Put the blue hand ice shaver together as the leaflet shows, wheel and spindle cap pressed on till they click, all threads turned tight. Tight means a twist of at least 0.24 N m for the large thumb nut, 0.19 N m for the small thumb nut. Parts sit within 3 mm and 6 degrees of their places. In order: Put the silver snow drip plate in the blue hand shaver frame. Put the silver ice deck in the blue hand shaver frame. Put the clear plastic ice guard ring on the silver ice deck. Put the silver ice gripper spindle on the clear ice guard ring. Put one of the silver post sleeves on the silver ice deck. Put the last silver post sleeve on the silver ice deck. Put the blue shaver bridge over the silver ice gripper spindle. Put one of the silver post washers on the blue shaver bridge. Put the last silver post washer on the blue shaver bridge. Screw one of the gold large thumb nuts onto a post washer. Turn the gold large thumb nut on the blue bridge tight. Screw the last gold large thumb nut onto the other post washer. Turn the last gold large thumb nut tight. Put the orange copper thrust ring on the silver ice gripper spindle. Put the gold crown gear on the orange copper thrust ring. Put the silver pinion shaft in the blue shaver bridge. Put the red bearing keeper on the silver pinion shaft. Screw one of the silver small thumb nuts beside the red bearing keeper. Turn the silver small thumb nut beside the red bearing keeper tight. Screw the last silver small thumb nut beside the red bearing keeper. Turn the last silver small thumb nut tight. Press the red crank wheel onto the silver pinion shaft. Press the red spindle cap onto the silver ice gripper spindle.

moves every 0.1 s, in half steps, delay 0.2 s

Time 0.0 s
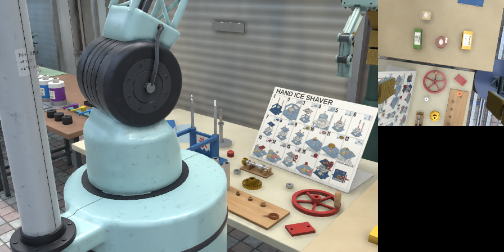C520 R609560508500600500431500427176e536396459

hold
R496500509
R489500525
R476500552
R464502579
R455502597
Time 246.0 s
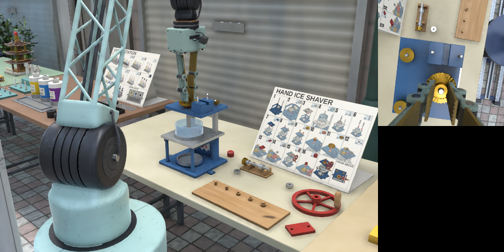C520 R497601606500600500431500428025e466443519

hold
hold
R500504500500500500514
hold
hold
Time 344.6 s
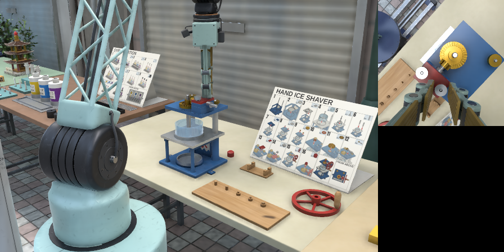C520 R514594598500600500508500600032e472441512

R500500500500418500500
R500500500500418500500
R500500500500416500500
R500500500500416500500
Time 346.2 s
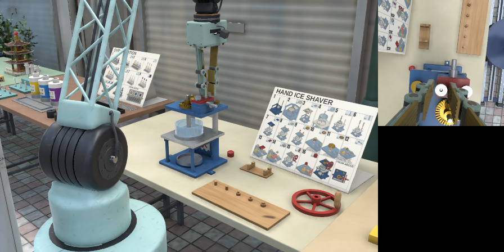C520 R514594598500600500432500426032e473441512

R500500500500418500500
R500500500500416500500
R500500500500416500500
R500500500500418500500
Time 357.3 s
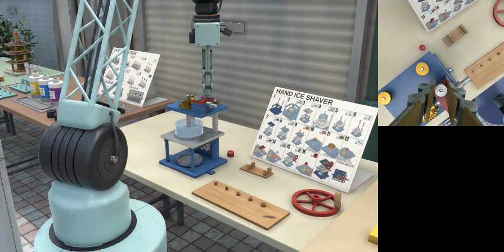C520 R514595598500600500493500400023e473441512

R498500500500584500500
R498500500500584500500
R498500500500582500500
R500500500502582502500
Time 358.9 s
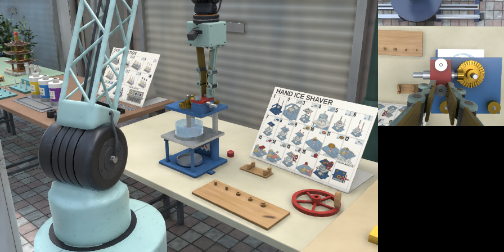C520 R514595598501600500444500583023e472441512

R500500500500582500500
R500500500500582500500
R500500500500582500500
R500500500500582500500
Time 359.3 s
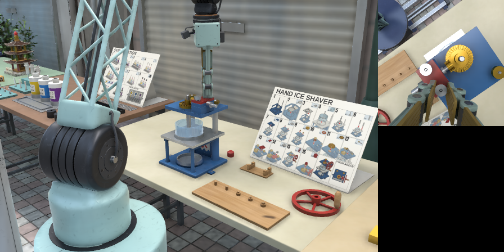C520 R514595598500600500503500600023e472441512

R500500500500582500500
R500500500500584500500
R500500500500584500500
R500500500500582500500
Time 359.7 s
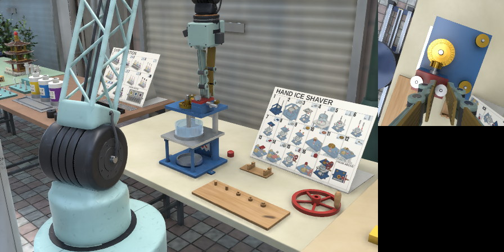C520 R514595598500600499560500580023e473441512

R500500500500582500500
R500500500500582500500
R500500500500584500500
R500500500500584500500
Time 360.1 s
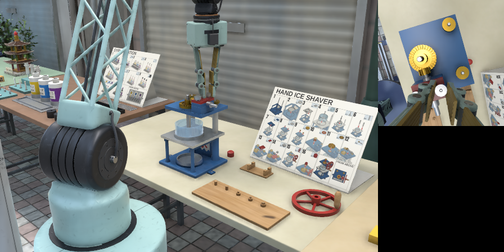C520 R514595598500600499595500530023e473441512

R500500500500572500510
R500500500500540500509
R500500500500512500500
hold
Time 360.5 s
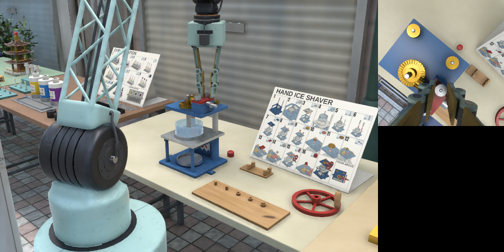C520 R514595598500600500597500475023e473441512

hold
hold
R500500500500490500500
R500500500500460500500
R500500500500430500500
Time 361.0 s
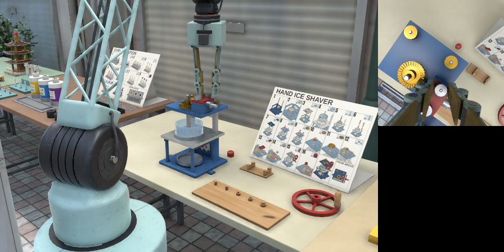C520 R514595598500600500596500473033e473441512

R500500500500416500500
R500500500502416500500
R500500500502416500500
R500500500500416500500
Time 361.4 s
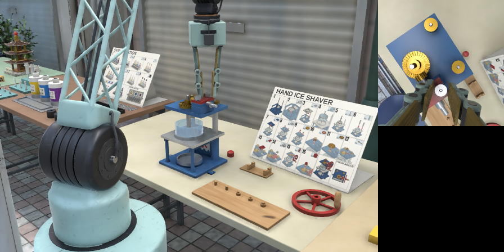C520 R514595598500600499599500517033e473441512

R500500500500416500500
R500500500500418500500
R500500500500418500500
R500500500500416500500
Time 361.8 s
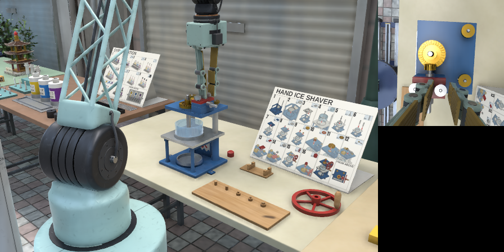C520 R514595599500600500570500572033e473441512

R500500500500416500500
R500500500500418498500
R500502500500420498500
R498500500500420500500
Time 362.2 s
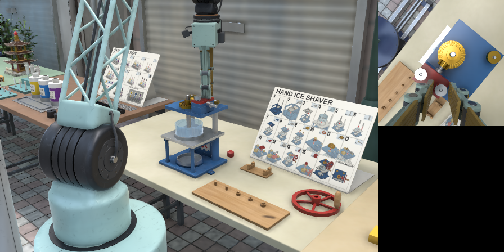C520 R514595598500600500515500599033e473441512

R500500500500420500500
R500500500500420500500
R500500500500420500500
R500500500500420500500
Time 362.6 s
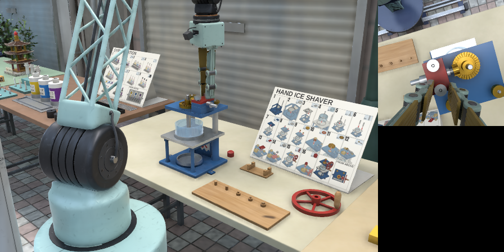C520 R514595598500600500450500586033e473441512

R500500500500420500500
R500500500500420500500
R500500500500420500500
R500500500500420500500
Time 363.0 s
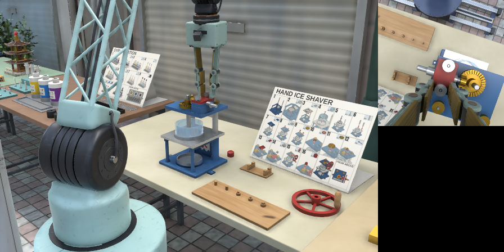C520 R514595598500600501413500549033e473441512

R500500500500420500500
R500500500500420500500
R500500500500420500500
R502500500500420498500
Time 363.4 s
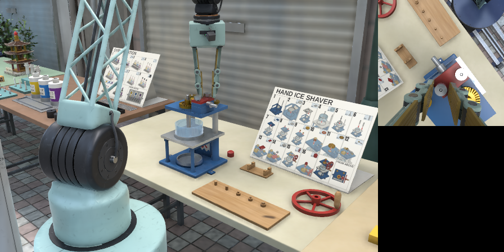C520 R514595598500600500400500491033e473441512

R500500500500420498500
R500500500500420500500
R500500500500420500500
R500500500500422500482
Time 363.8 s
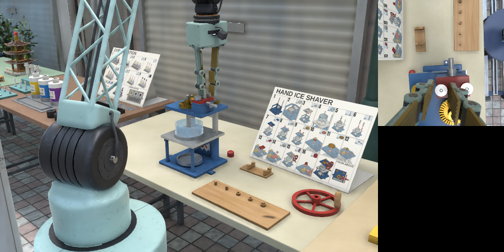C520 R514595598500600500423500436033e473441512

R500500500500446500500
hold
R500500500
hold
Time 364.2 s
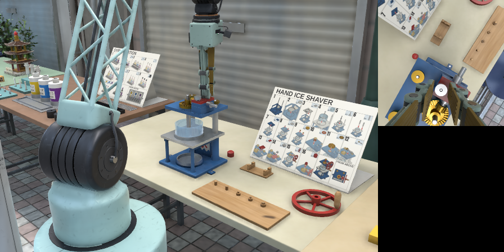C520 R514595598500600500466500406027e473441512

hold
R500500500500534500500
R500500500500568500500
R500500500500582500500
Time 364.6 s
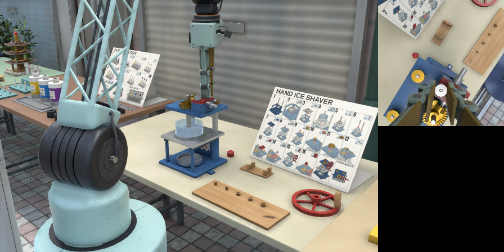C520 R514595598500600500464500407023e473441512

R500500500500582500500
R500500500500582500500
R500500500500584500500
R500500500500584500500
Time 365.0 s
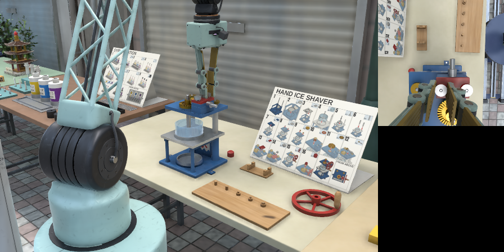C520 R514595598500600500417500444023e473441512

R500500500500582500500
R500500500500582500500
R500500500500582500500
R500500500500582500500
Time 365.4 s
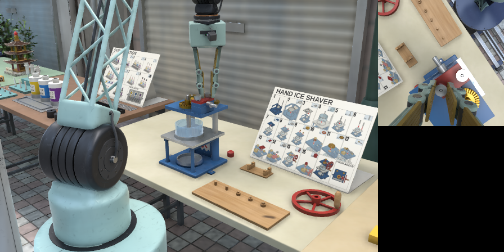C520 R514595598500600500400500502023e473441512

R500500500500582500500
R500500500500582500500
R500500500500580500500
R500498500500560500500
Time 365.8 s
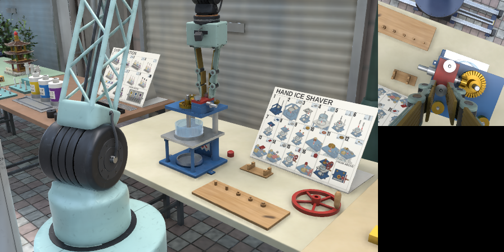C520 R514595598500600500420500560023e473441512

R500498500500538500490
R500498500500528500500
R500498500500528500500
R500498500500528500500
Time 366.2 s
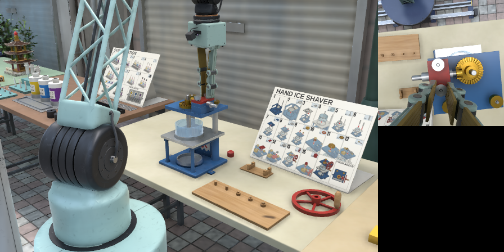C520 R514595598500600500449500586022e473441512

R500498500500528500500
R500500500500492500500
R500500500500480500500
hold
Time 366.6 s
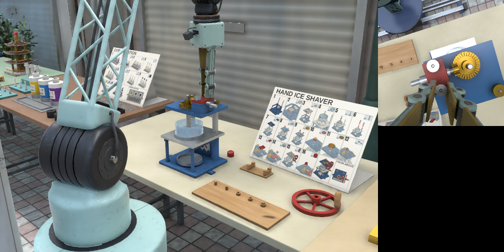C520 R514595598500600500465500594022e473441512

hold
hold
R500500500500526500500
R500500500500554500500
R500500500500568500500
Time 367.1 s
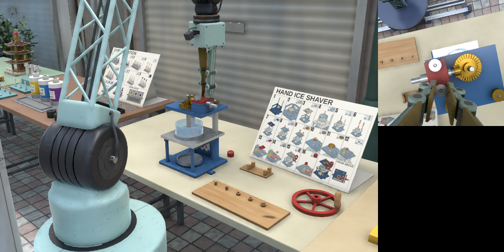C520 R514595598500600500459500591022e473441512

R500500500500568500500
R500500500500568500500
R500500500500570500500
R500500500500570500500
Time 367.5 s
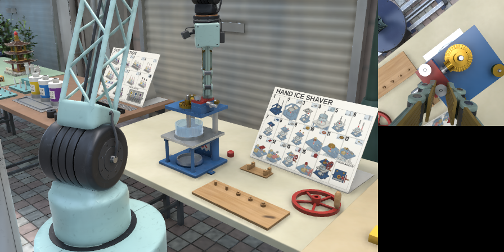C520 R514595598500600500505500600024e473441512

R500500500500564500500
R500500500500540500500
hold
hold
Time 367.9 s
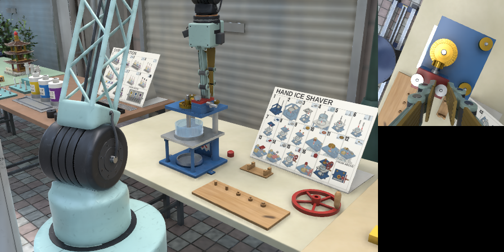C520 R514595598500600500550500586023e473441512

hold
R500500500500500500514
hold
hold
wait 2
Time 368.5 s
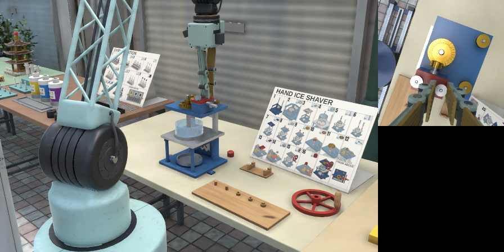C520 R514595598500600500553500585023e473441512

hold
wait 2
R500484500
R502466498500498500512
R507452492
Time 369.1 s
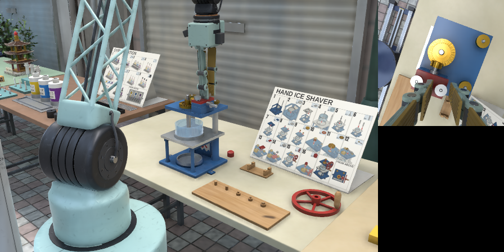C520 R514595598500600500552500585037e473441512

R516456487500500500500
R526474478
R539496469500502500500
R554522456
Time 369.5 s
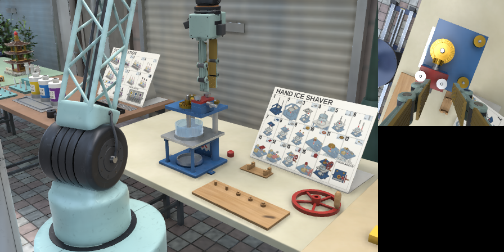C520 R516587597500600500552500586048e471439507

R566540443500504500500
R578556435500506500500
R584560431498508498500
R585564429498510498500
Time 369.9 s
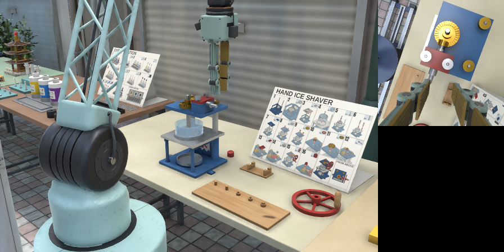C520 R526590588500600501553500585048e476439504

R585566429499510496500
R585566427499508496500
R583568429497508496500
R585568429497510496500
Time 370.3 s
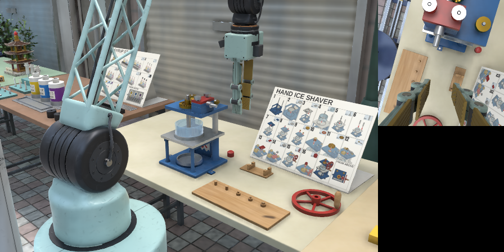C520 R544603573498600501559500581048e489442504

R585566429499510496500
R585566429499510494500
R585568429497510495500
R583568429497508495500
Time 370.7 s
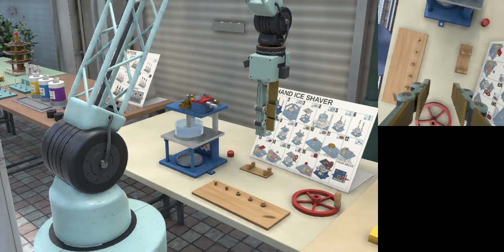C520 R565619556498600501564500576049e508449503

R585566429497508496500
R582564432499508496500
R579562436499506494500
R564550446497504495500
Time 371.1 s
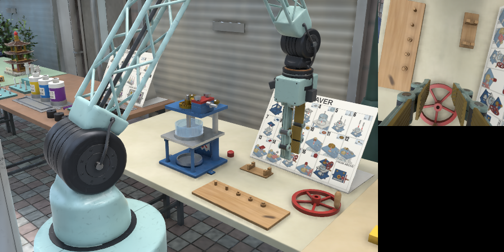C520 R580632543498600501569501573048e521456501

R550540457
R535528470
R521516483
R509506494
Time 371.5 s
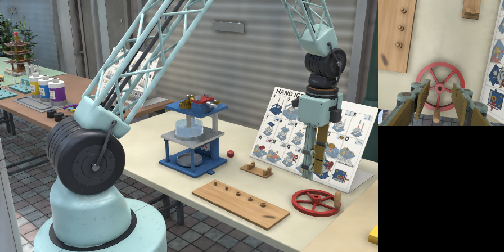C520 R594643532498600501571501571049e534463498

R504502499
hold
hold
R498512500
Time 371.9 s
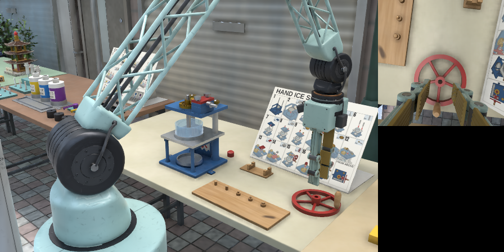C520 R597645529499600500571500571048e537465497

R498530500
R500552498500498500500
R500562498
R498560498502498498500
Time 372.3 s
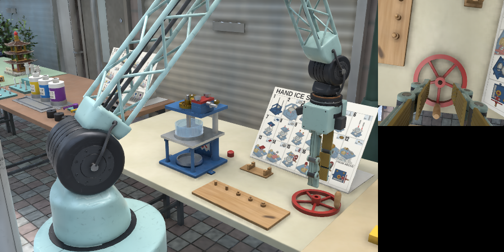C520 R597648529500600500571500571048e538466498

R498546500502498498500
R500528500
R500518500
R500508500
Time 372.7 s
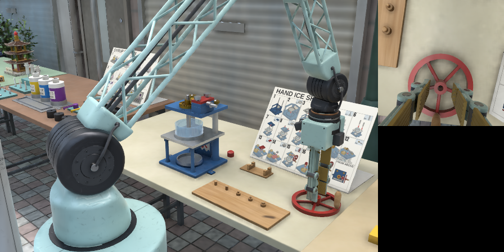C520 R597660529500600500570500572048e545473502

R500504500
hold
R500500500500500500460
R500500500500500500460
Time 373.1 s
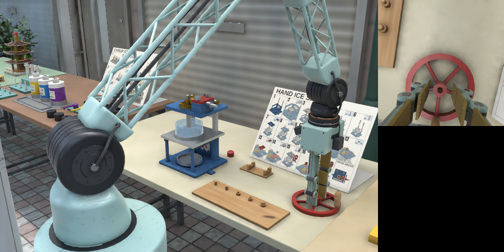C520 R597663529500600500570500572048e546475502

R500500500500500500460
R500500500500500500460
R500500500500500500471
hold
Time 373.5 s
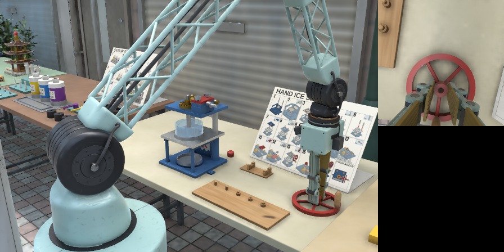C520 R597663529500600500570500572028e546475502

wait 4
R500488500
R500474500
R500448500
R498430502
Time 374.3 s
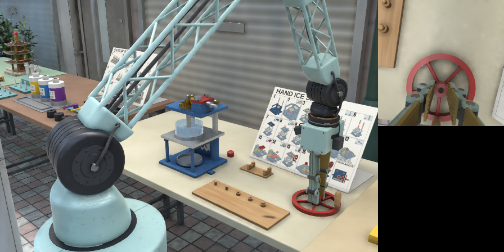C520 R597662529500600500570500572027e545475502

R489422506500500502500
R481430514506500507500
R464436524513500516500
R452436533521498524500
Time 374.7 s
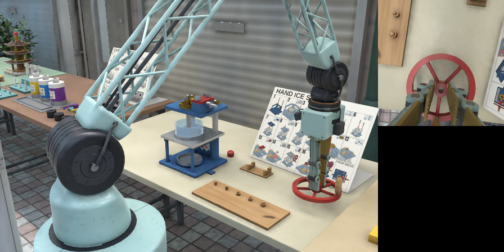C520 R596649530500600501570499572027e538466498

R441440539532498534500
R438440544540500543500
R433438549547500547500
R424432555552500554500
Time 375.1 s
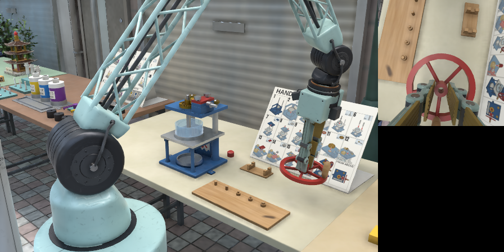C520 R586636536486598513569500572027e533460492

R416434558557500558500
R415436561557500559500
R413438561557500559500
R411440562557498559500
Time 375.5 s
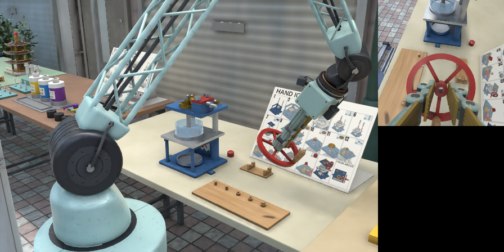C520 R569622547455579543569500572027e540463485

R411442562557498558500
R414444559552500554500
R423452553544500546500
R434464545531500532500
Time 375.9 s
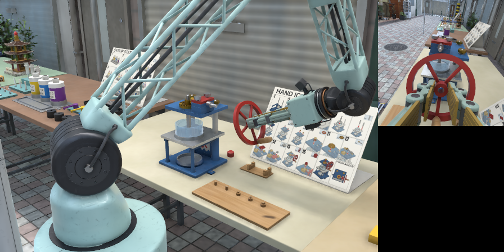C520 R550609560432535564568499573027e554476487

R448482535519500521500
R460502525509500512500
R477518515
R489522506
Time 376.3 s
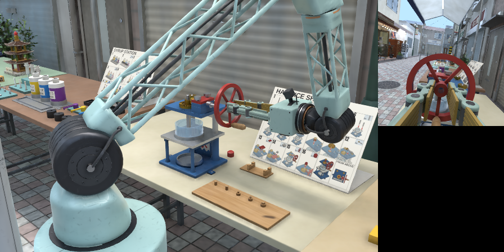C520 R535601571428503569569499572027e561488498

R496516503
R498508500
hold
hold
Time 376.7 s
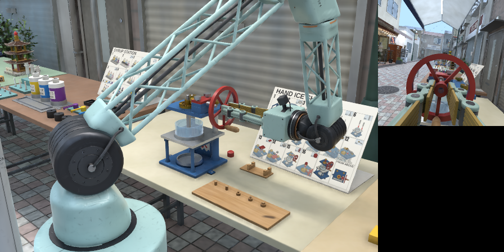C520 R533605572428500569569500572027e563492500

hold
R491498508
R483496518502500502500
R480496521
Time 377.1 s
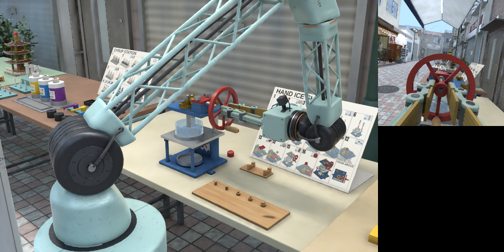C520 R533605572428501569569500572027e562492500

R484498513
R491500506
R498500502
hold
